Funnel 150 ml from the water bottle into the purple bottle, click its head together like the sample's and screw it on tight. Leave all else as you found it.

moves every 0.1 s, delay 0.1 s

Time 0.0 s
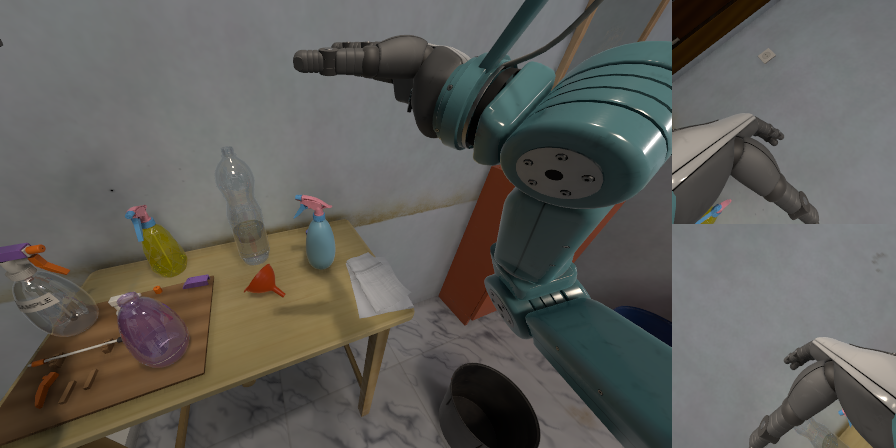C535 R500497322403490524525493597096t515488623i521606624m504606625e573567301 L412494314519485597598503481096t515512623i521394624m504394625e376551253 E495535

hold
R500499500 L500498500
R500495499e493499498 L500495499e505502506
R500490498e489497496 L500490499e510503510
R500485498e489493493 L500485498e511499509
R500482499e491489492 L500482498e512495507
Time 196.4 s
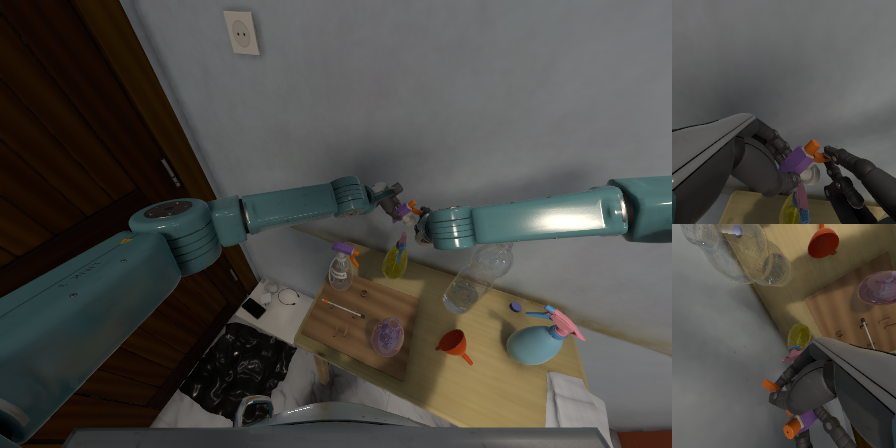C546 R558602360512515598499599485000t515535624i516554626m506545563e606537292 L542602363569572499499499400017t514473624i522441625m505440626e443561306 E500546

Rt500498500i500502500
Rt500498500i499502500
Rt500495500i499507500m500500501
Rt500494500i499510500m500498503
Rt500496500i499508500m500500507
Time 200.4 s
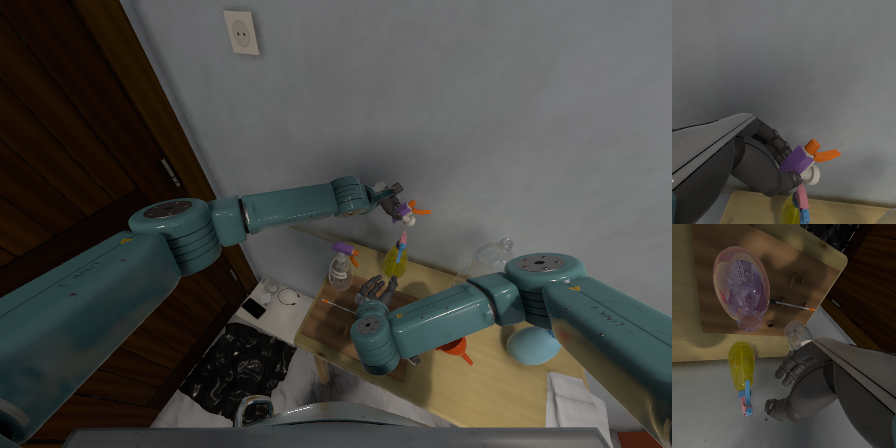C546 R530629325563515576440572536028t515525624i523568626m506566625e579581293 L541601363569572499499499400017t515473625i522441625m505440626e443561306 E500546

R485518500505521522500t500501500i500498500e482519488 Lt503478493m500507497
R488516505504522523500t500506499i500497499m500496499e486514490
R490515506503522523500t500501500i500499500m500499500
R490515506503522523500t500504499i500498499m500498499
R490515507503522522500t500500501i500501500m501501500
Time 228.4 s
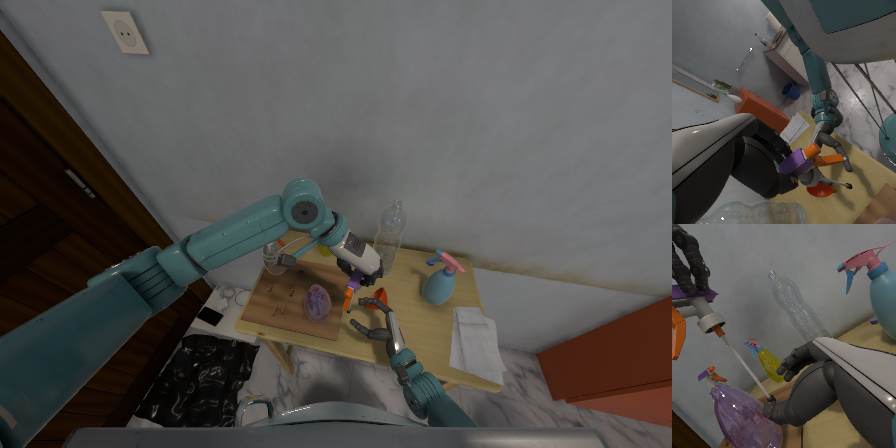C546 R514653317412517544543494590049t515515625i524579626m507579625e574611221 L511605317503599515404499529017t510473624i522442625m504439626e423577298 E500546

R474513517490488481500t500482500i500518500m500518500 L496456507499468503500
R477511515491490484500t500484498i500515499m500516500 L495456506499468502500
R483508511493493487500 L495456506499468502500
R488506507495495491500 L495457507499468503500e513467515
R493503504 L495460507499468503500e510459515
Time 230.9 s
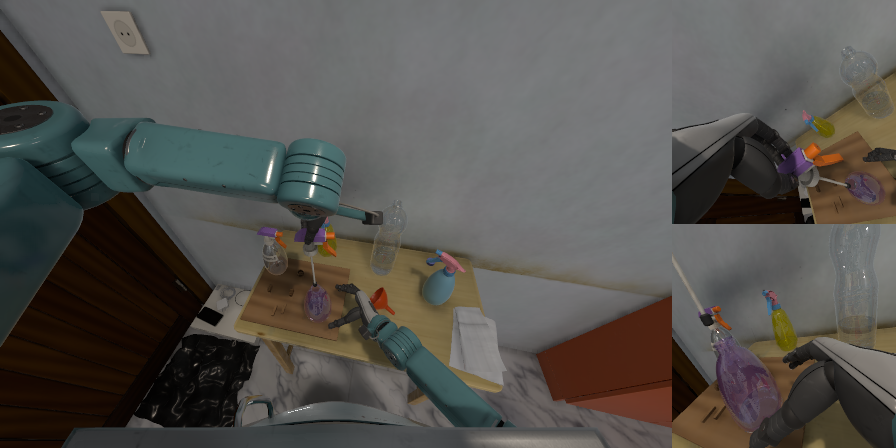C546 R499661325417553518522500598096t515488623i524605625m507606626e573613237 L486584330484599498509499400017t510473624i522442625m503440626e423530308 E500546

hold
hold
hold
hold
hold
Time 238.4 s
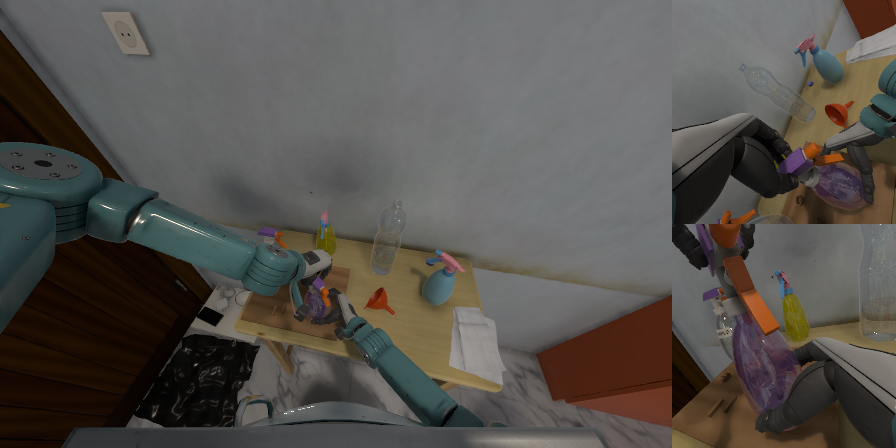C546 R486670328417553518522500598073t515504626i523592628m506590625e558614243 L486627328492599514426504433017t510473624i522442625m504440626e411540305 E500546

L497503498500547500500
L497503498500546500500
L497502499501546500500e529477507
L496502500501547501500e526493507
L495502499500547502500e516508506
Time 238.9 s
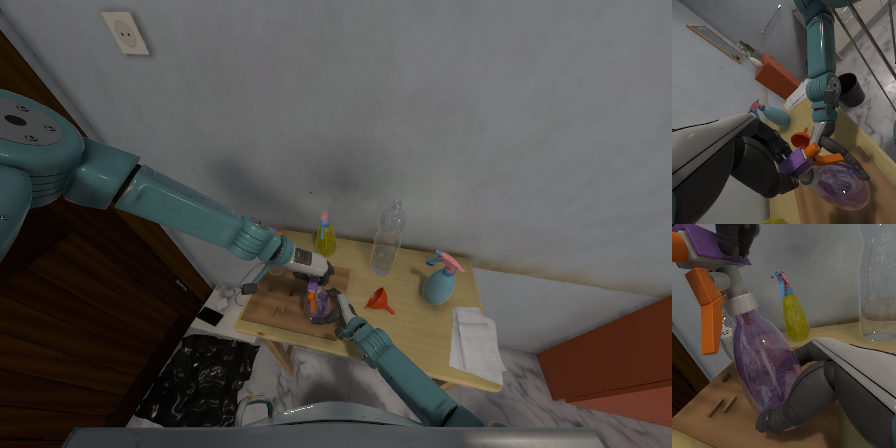C546 R486670328417553518522500598073t515504626i523592628m506590625e558614243 L486627327506598517401505509017t510473624i522442625m504440626e416526306 E500546

Re500500501 L495502499500547502500e511521506
L496502500500546501500e510528505
L496502501500546501500e514532505
L496502501500547501500e519534504
L497502502501547501500e524535503
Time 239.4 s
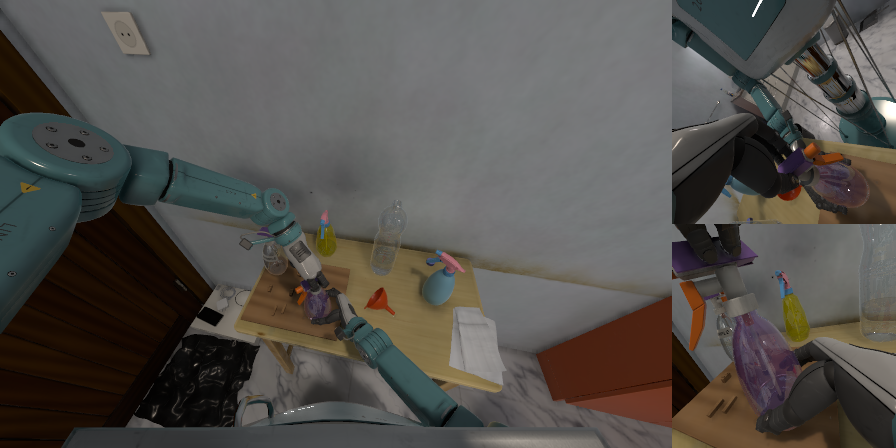C546 R486670328417553518522500598073t515504626i523592628m506590625e558614243 L484628327516598509440503580017t510473624i522442625m504440626e423536309 E500546

L497503503501546501500e531530502
L497503503501546501500
L498502502501541501500
L499502502501532501500
L499502501500520501500
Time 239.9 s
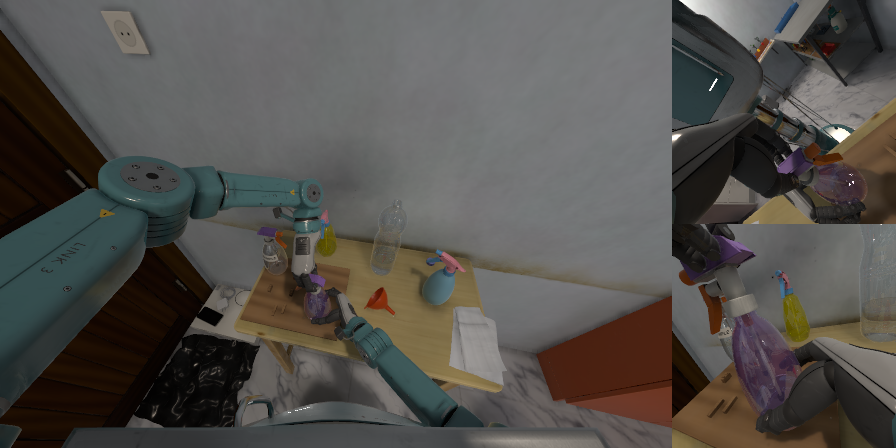C546 R486670328417553518522500598073t515504626i524592628m506590625e558614243 L483627327517598496516501599017t510473624i522442625m504440626e439547310 E500546

hold
hold
L500502500
hold
hold
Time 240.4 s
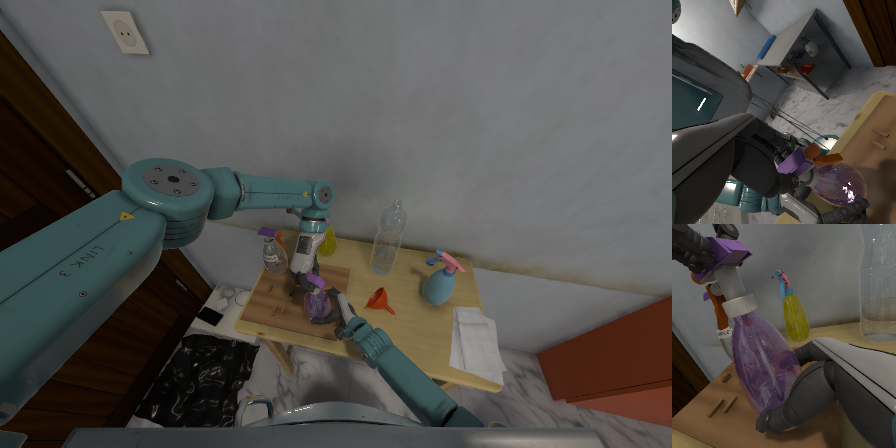C546 R486670328417553518522500598073t515504626i524592628m506590625e558614243 L483627328515599493533501594017t510473624i522442625m504440626e444548310 E500546

hold
hold
hold
hold
hold
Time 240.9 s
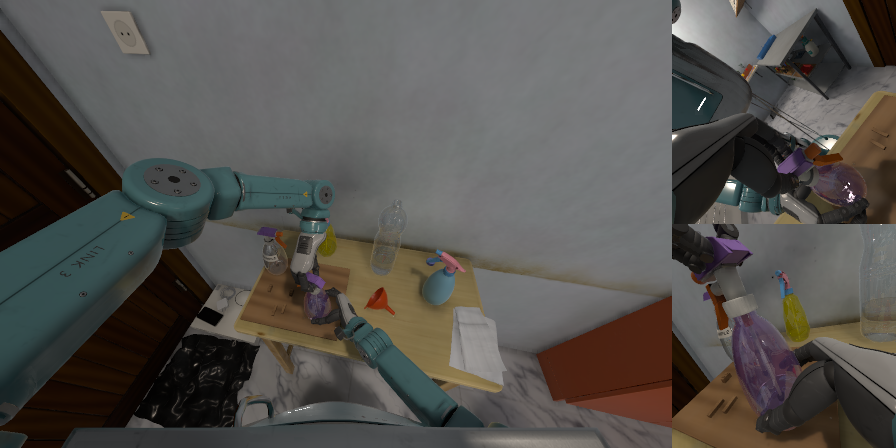C546 R486670328417553518522500598073t515504626i524592628m506590625e558614243 L483627328515599493533501594017t510473624i522442625m504440626e444548310 E500546

hold
hold
hold
hold
hold
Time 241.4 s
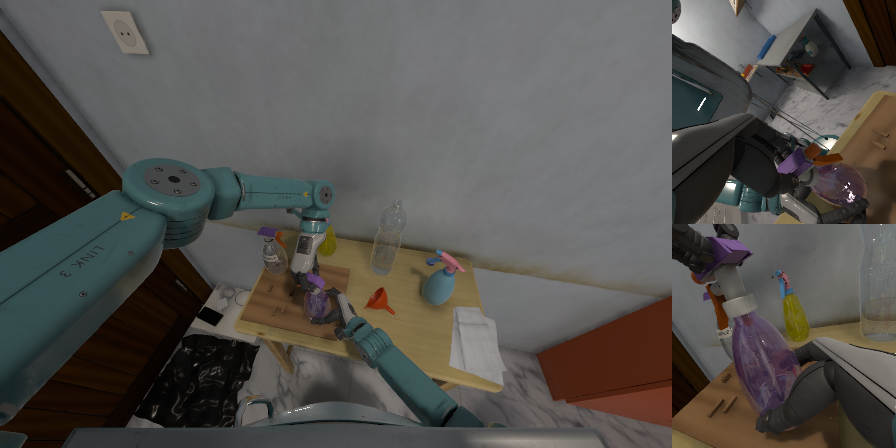C546 R486670328417553518522500598073t515504626i524592628m506590625e558614243 L483627328515599493533501594017t510473624i522442625m504440626e444548310 E500546

hold
hold
hold
hold
hold
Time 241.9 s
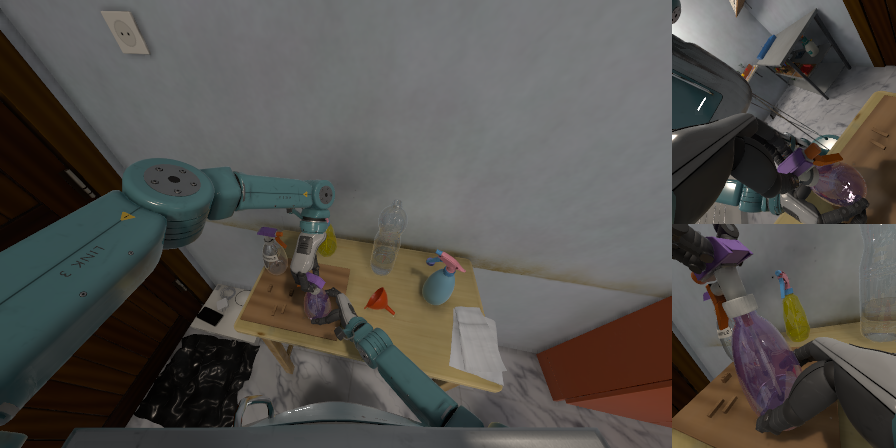C546 R486670328417553518522500598073t515504626i524592628m506590625e558614243 L483627328515599493533501594017t510473624i522442625m504440626e444548310 E500546

Lt503477493i498512495m501510495
hold
hold
hold
hold
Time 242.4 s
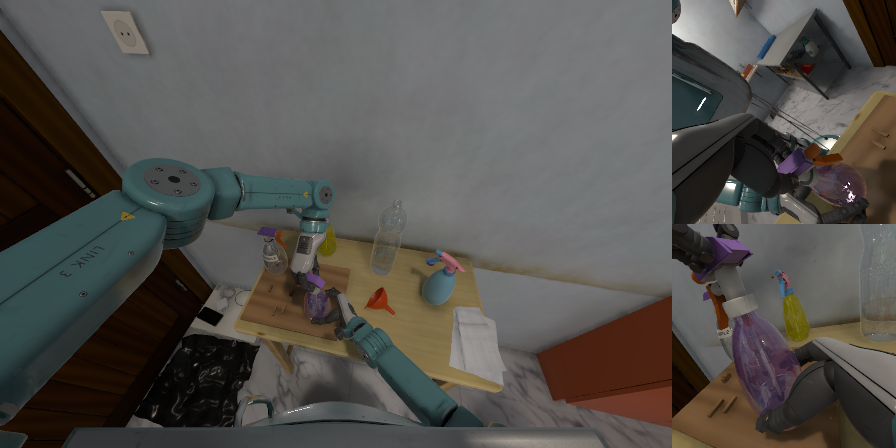C546 R486670328417553518522500598073t515504626i524592628m506590625e558614243 L483627328515599493533501594017t510473624i521442625m504440625e444548310 E500546

hold
hold
hold
hold
hold
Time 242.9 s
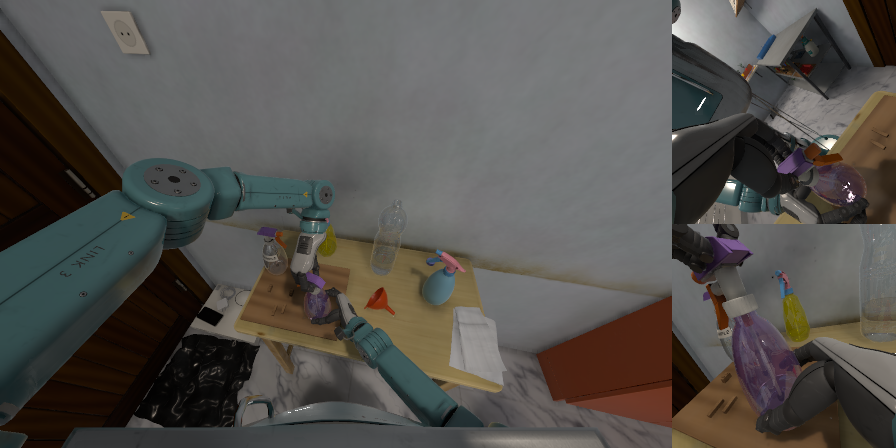C546 R486670328417553518522500598073t515504626i524592628m506590625e558614243 L483627328515599493533501594017t510473624i521442625m504440625e444548310 E500546

hold
hold
hold
hold
hold
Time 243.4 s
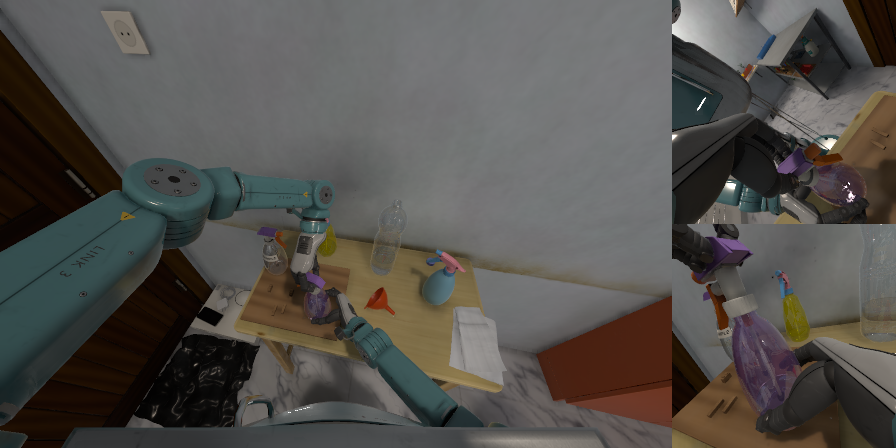C546 R486670328417553518522500598073t515504626i524592628m506590625e558614243 L483627328515599493533501594017t510473624i521442625m504440625e444548310 E500546

hold
hold
hold
hold
hold
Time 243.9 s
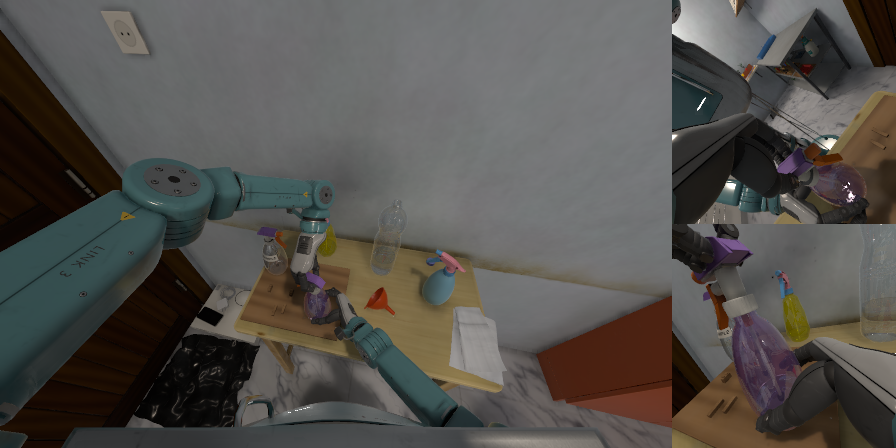C546 R486670328417553518522500598073t515504626i524592628m506590625e558614243 L483627328515599493533501594017t510473624i521442625m504440625e444548310 E500546

hold
hold
hold
Lt502477493m500509496
hold
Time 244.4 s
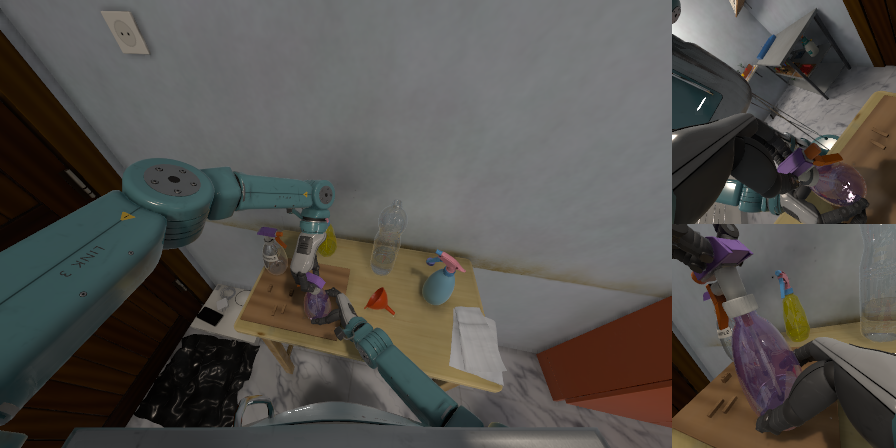C546 R486670328417553518522500598073t515504626i524592628m506590625e558614243 L483627328515599493533501594017t510473624i521442625m504440625e444548310 E500546

hold
hold
hold
hold
hold
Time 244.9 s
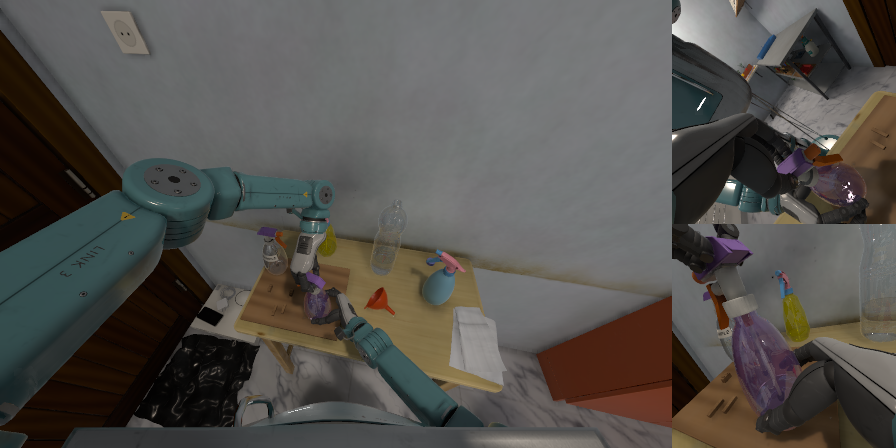C546 R486670328417553518522500598073t515504626i524592628m506590625e558614243 L483627328515599493533501594017t509473624i521442625m503440625e444548310 E500546

hold
hold
L500502500
hold
hold
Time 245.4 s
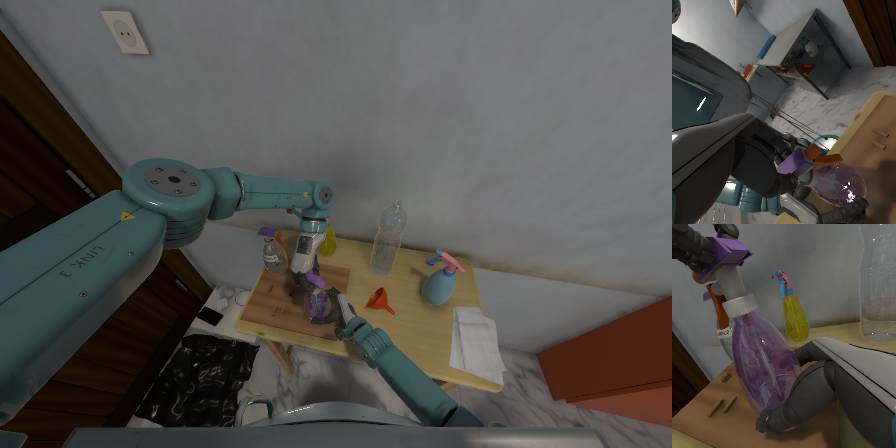C546 R486670328417553518522500598073t515504626i524592628m506590625e558614243 L483627328515599493533501594017t509473624i521442625m503440625e444548310 E500546

hold
hold
hold
hold
hold
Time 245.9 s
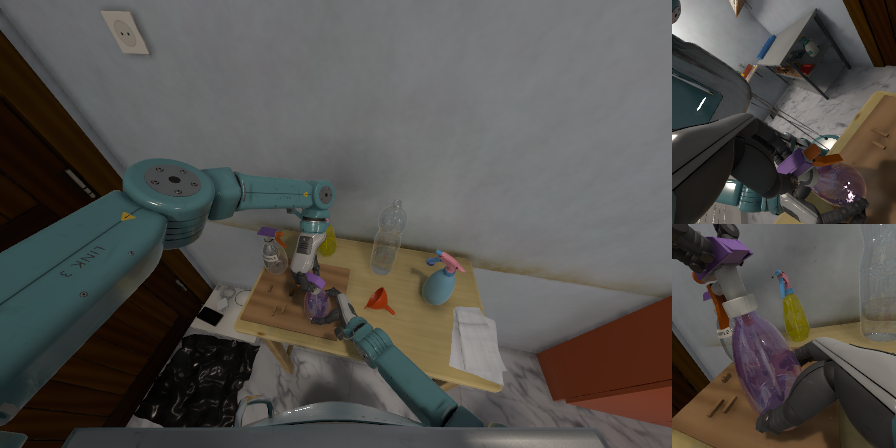C546 R486670328417553518522500598073t515504626i524592628m506590625e558614243 L483627328515599493533501594017t509473624i521442625m503440625e444548310 E500546

hold
hold
hold
hold
hold
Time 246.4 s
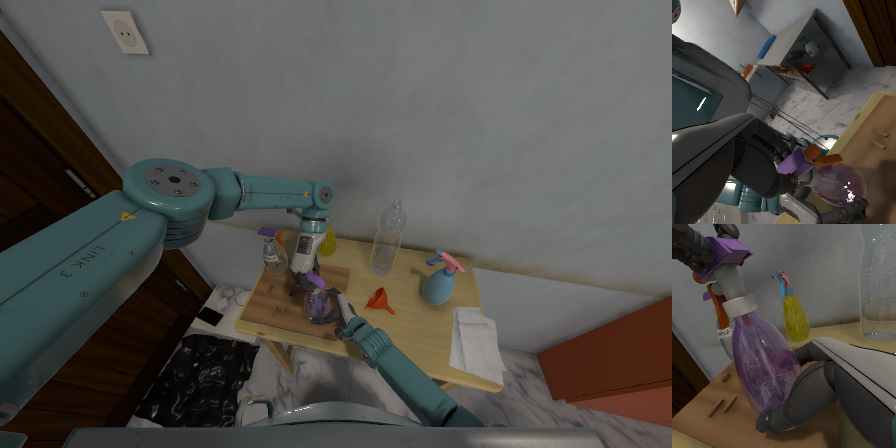C546 R486670328417553518522500598073t515504626i524592628m506590625e558614243 L483627328515599493533501594017t509473624i521442625m503440625e444548310 E500546

hold
hold
hold
hold
hold
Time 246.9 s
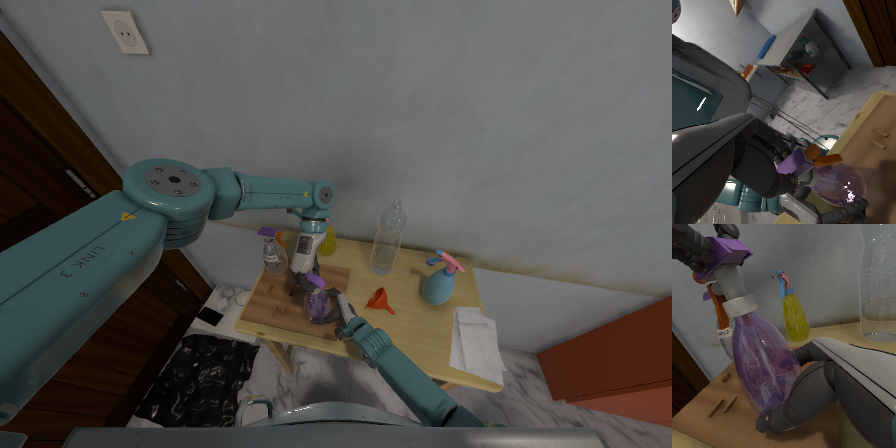C546 R486670328417553518522500598073t515504626i524592628m506590625e558614243 L483627328515599493533501594017t509473624i521442625m503440625e444548310 E500546

hold
hold
hold
hold
hold
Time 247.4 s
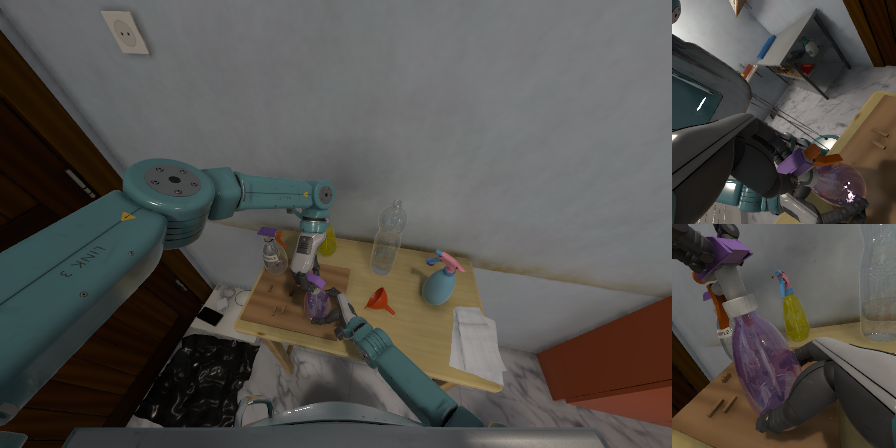C546 R486670328417553518522500598073t515504626i524592628m506590625e558614243 L483627328515599493533501594017t509473624i521442625m503440625e444548310 E500546

hold
hold
Lm501509497
hold
hold
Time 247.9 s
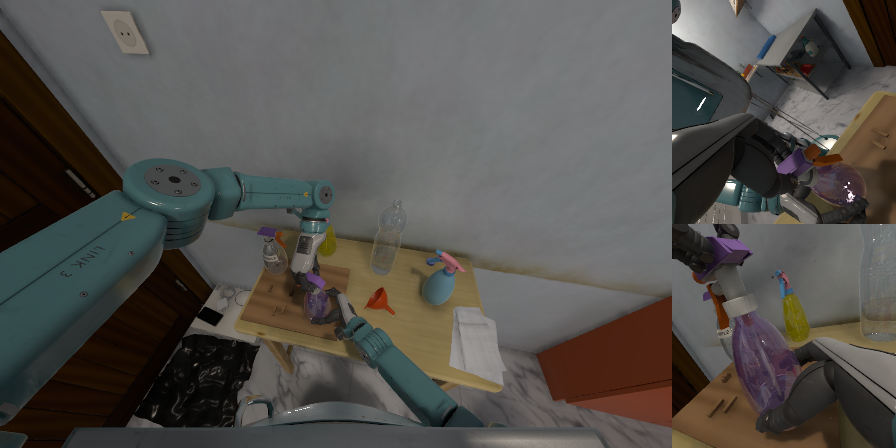C546 R486670328417553518522500598073t515504626i524592628m506590625e558614243 L483627328515599493533501594017t509473624i521442625m503440625e444548310 E500546

hold
hold
hold
hold
hold
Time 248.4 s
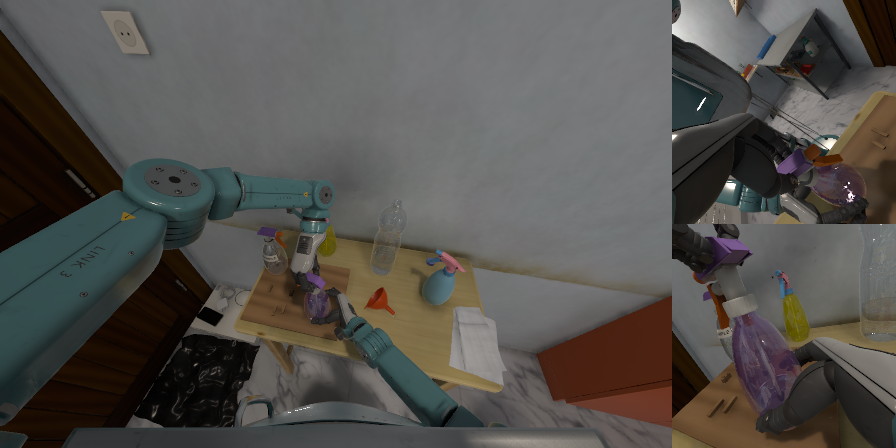C546 R486670328417553518522500598073t515504626i524592628m506590625e558614243 L483627328515599493533501594017t509473624i521442625m504440626e444548310 E500546

hold
hold
hold
hold
hold
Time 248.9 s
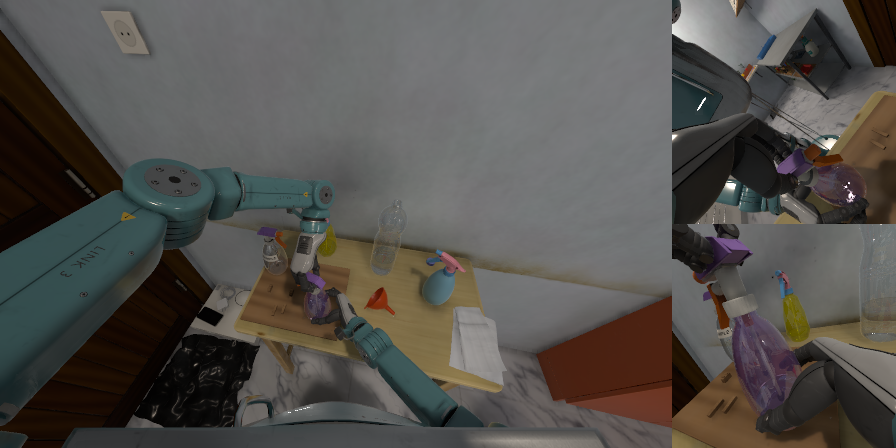C546 R486670328417553518522500598073t515504626i524592628m506590625e558614243 L483627328515599493533501594017t509473624i521442625m504440626e444548310 E500546

hold
hold
hold
hold
hold
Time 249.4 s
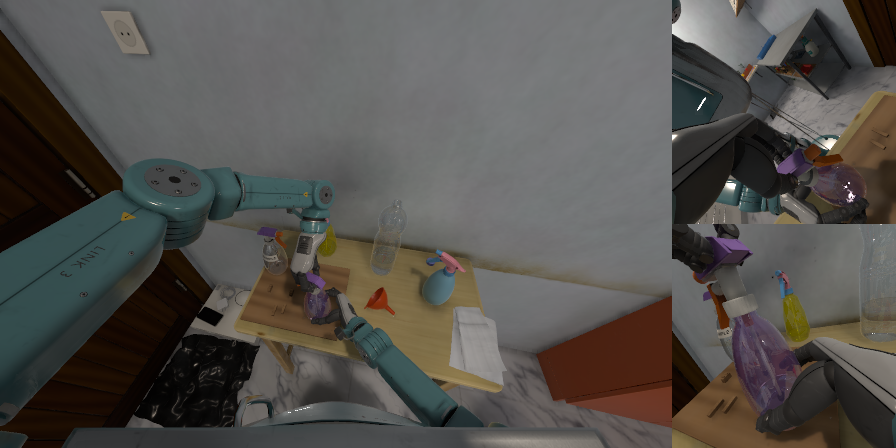C546 R486670328417553518522500598073t515504626i524592628m506590625e558614243 L483627328515599493533501594017t509473624i521442625m504440626e444548310 E500546

hold
hold
hold
hold
hold
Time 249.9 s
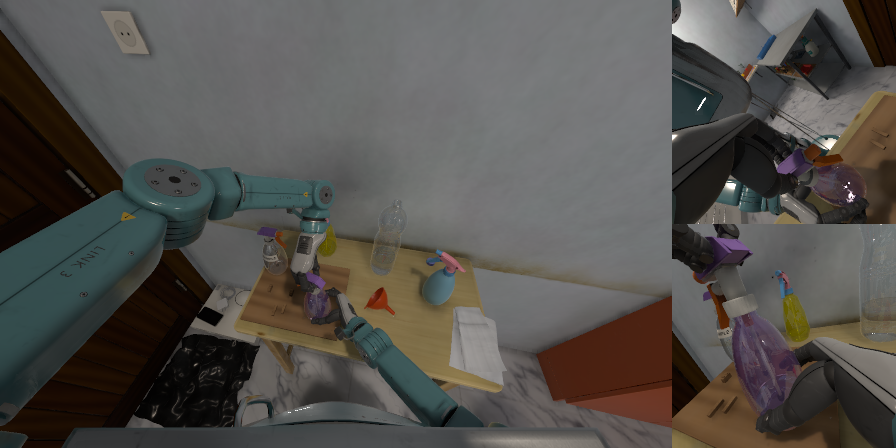C546 R486670328417553518522500598073t515504626i524592628m506590625e558614243 L483627328515599493533501594017t509473624i521442625m504440626e444548310 E500546

hold
hold
hold
hold
hold
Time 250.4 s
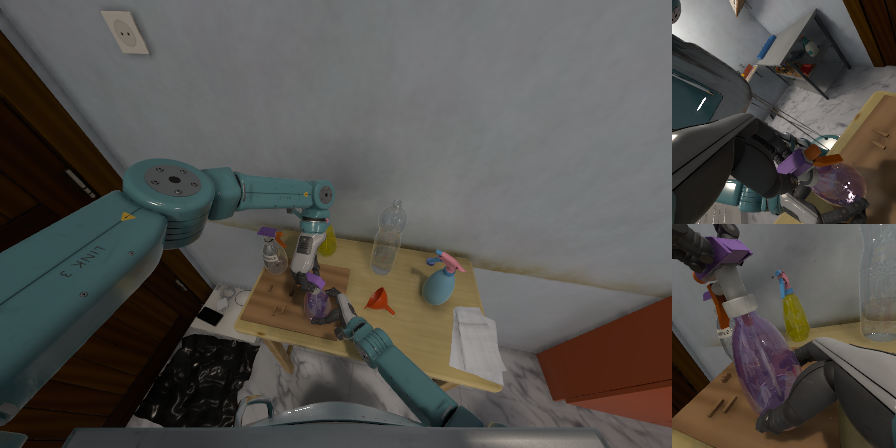C546 R486670328417553518522500598073t515504626i524592628m506590625e558614243 L483627328515599493533501594017t509473624i521442625m504440626e444548310 E500546

hold
hold
hold
hold
hold
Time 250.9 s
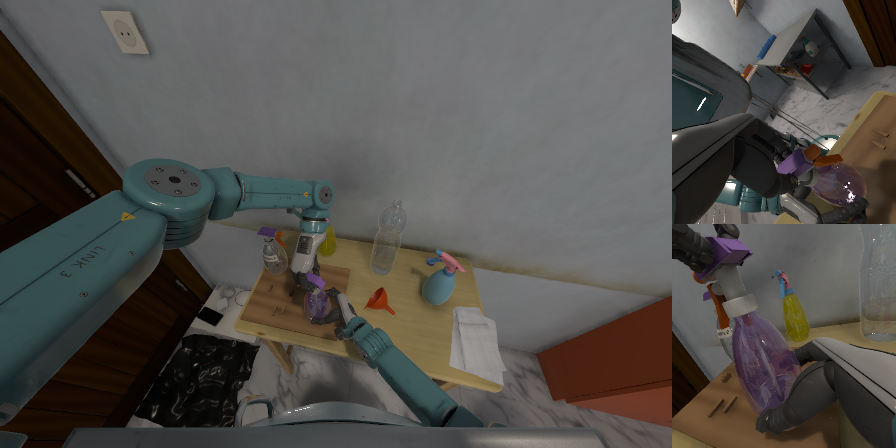C546 R486670328417553518522500598073t515504626i524592628m506590625e558614243 L483627328515599493533501594017t509473624i521442625m504440626e444548310 E500546

Lt504477493
hold
hold
hold
hold
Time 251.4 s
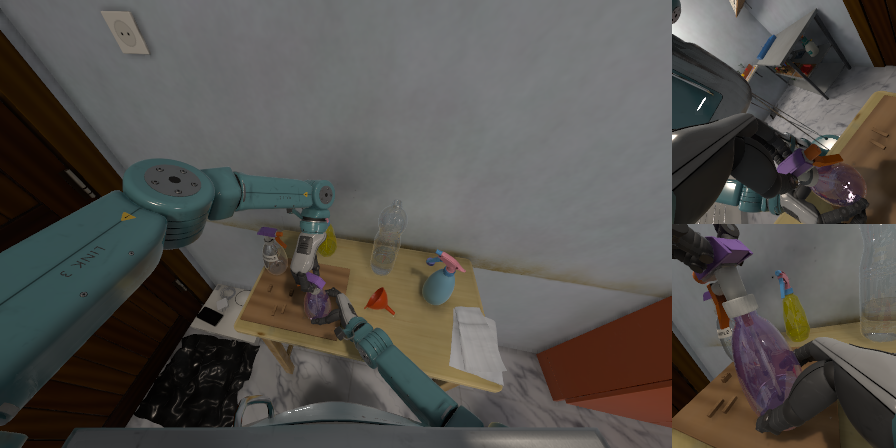C546 R486670328417553518522500598073t515504626i524592628m506590625e558614243 L483627328515599493533501594017t509473624i521442625m504440626e444548310 E500546

hold
hold
hold
hold
hold
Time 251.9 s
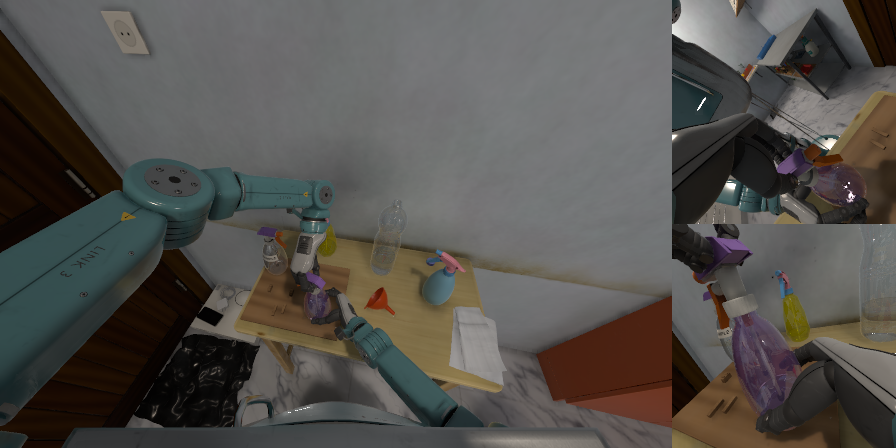C546 R486670328417553518522500598073t515504626i524592628m506590625e558614243 L483627328515599493533501594017t509473624i521442625m504440626e444548310 E500546

hold
hold
hold
hold
hold
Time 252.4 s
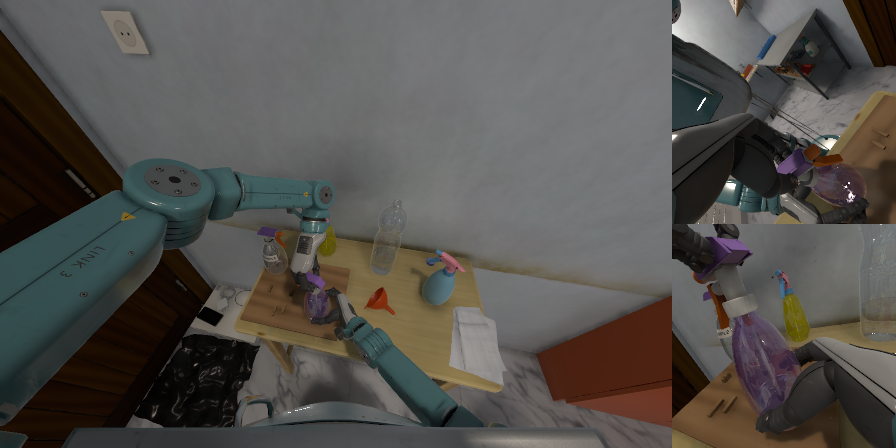C546 R486670328417553518522500598073t515504626i524592628m506590625e558614243 L483627328515599493533501594017t509473624i521442625m504440626e444548310 E500546

hold
hold
hold
hold
hold
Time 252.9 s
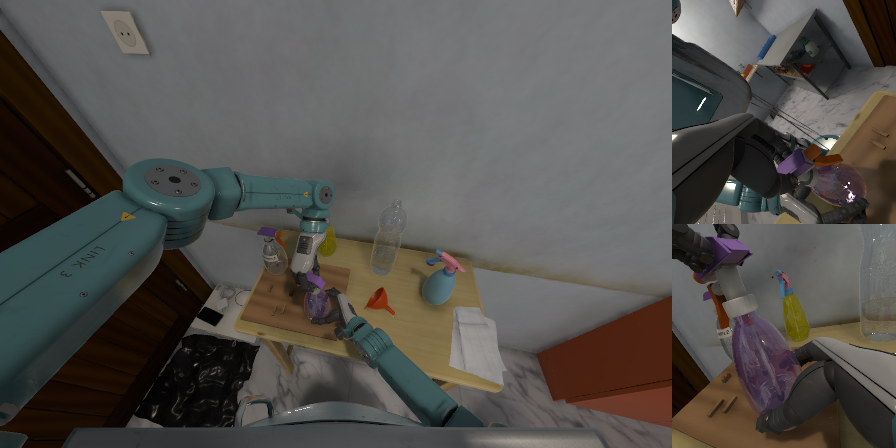C546 R486670328417553518522500598073t515504626i524592628m506590625e558614243 L483627328515599493533501594017t509473624i521442625m504440626e444548310 E500546

hold
hold
hold
hold
hold
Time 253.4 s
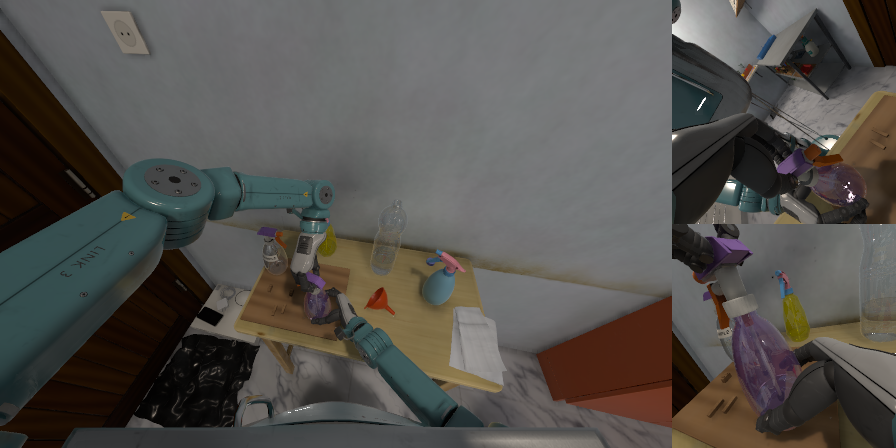C546 R486670328417553518522500598073t515504626i524592628m506590625e558614243 L483627328515599493533501594017t509473624i521442625m504440626e444548310 E500546

hold
Rt502518500i499496500m500487499 L500502500500507500500
L500502501500514500500
L500502501500521500500e512507498
L500502501500526500500e511511497
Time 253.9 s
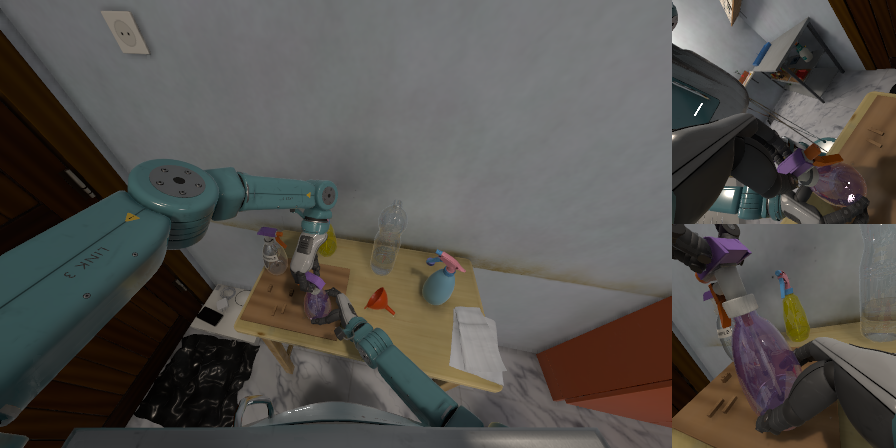C546 R486670328417553518522500598073t515504626i523592627m507590625e558614243 L483627328515599492541502591017t509473624i521442625m504440626e446548310 E500546

L501502501501524500500e508510497
L501502501501518500500
L500502501500510500500e504506499
hold
hold
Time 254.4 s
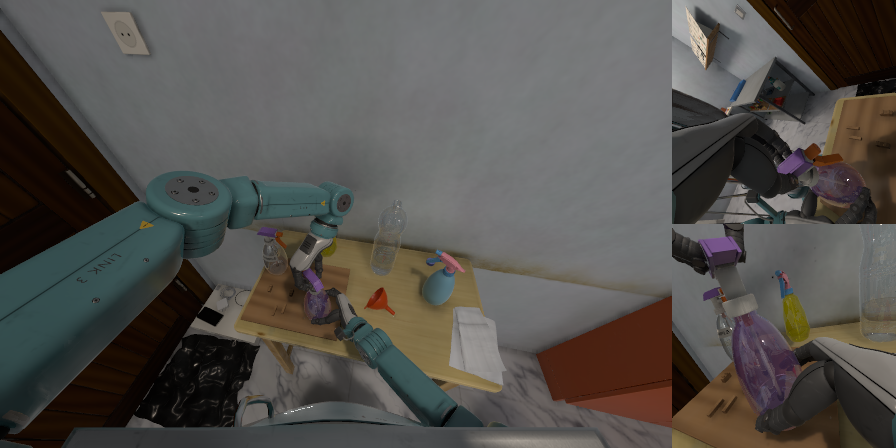C546 R486670328417553518522500598073t516504626i523591627m507590625e558614243 L483628328511599487570501572017t510473624i521442625m504440626e450552308 E500546

hold
hold
L504500498508508506500t503484496i500508497m500507498e503501500
L507497496514514511500t501495499i500502499m500502499e505502499
L507494497511511508500t500501500i500499500m500499500e503502499
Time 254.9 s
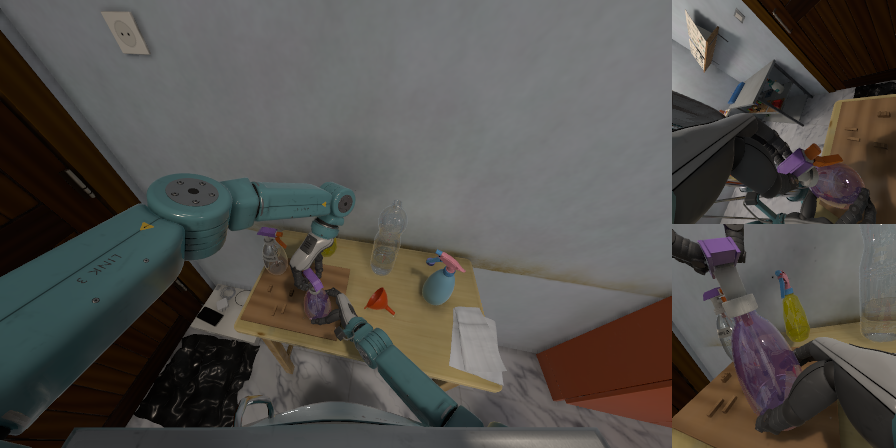C546 R486670328417553518522500598073t516504626i523591627m507590625e558614243 L483628328507599491573501569017t510473624i521442625m504440626e450552308 E500546

L504490499t499501500m500498500e499500500
L500488500501498500500t499501500i500499500m500497500e496498502
L500487500500493500500t499501500i500498500m500497500e495499501
L500490500500485500500t501505500i500492500m500492500e494506500
L500495500500476500500t503508500i500487501m500488500e493510499
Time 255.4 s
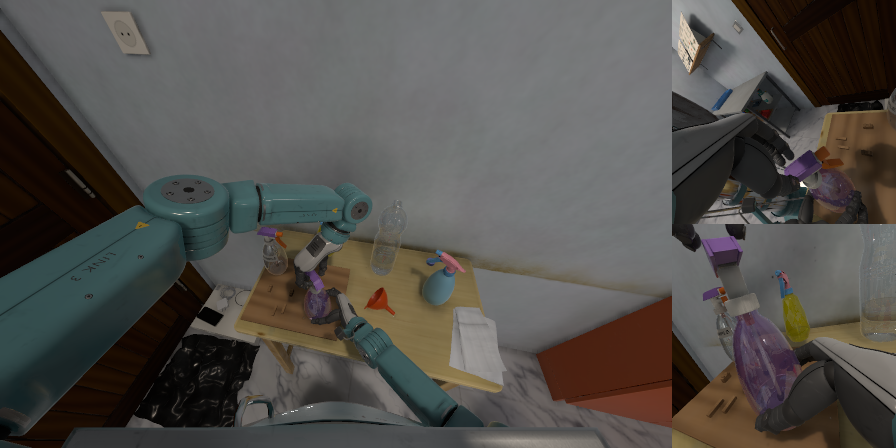C546 R486670328417553518522500598073t516504626i523592627m507590625e558614243 L484623328500600500576500565022t510476625i522440625m504437626e449553308 E500546

L500499500500463500500t504505500e489511499
L500500500500453500500t503501499i500493500
L499501500500448500500t502499500m501499500
L499500500500447499500
L500500500500447499500
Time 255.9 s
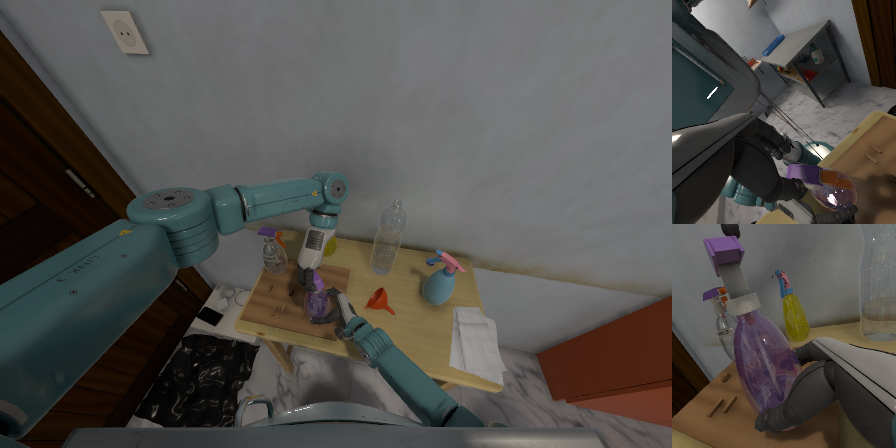C546 R486670328417553518522500598073t516504626i523592627m507590625e558614243 L484621328499600501517500598040t514481624i522427625m504425626e441557308 E500546

L500500500500447500500
L500500500500447500500
L500500500500447499500
L500500500500447499500
L500500500500447499500
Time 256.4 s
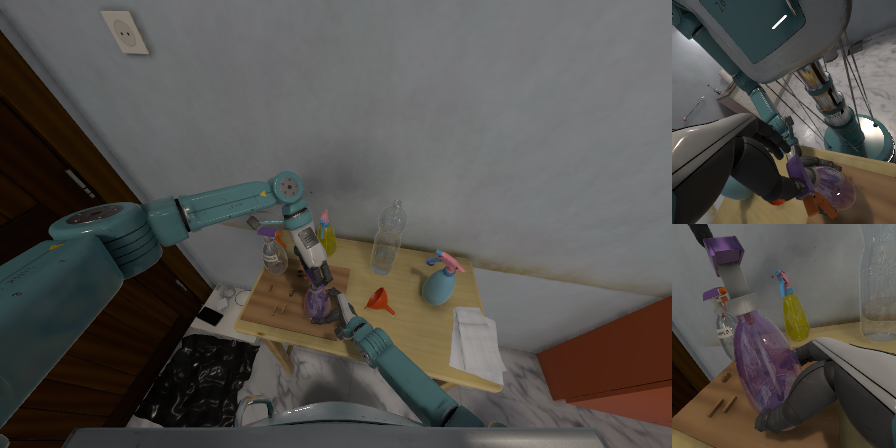C546 R486670328417553518522500598073t517504626i523592627m507590625e558614243 L484621328499600501429499570040t514481625i522426625m504426626e417561304 E500546

L500500499500450499500
L500500499500454499500
L500500499500465499500
L501500499500479499500
L501500500500488500500
